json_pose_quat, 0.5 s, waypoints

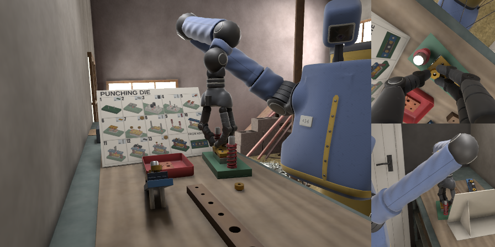R 563 -69 90, 0 1 -100, -38 92 0, 9, tips 0 -16 175, 15 16 177, -15 14 176. Camera 1019 638 281, -43 -89 -15, -90 44 -3
{"arm": {"position": [0.563, -0.069, 0.090], "rotation": [0.002, -0.196, 0.981, 0.002], "gripper": 0.009, "thumb": [0.000, -0.016, 0.175], "index": [0.015, 0.016, 0.177], "middle": [-0.015, 0.014, 0.176]}}

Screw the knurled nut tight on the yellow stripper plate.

{"arm": {"position": [0.562, -0.069, 0.093], "rotation": [0.002, -0.055, 0.998, 0.003], "gripper": 0.016, "thumb": [0.000, -0.021, 0.176], "index": [0.015, 0.020, 0.177], "middle": [-0.015, 0.019, 0.177]}}
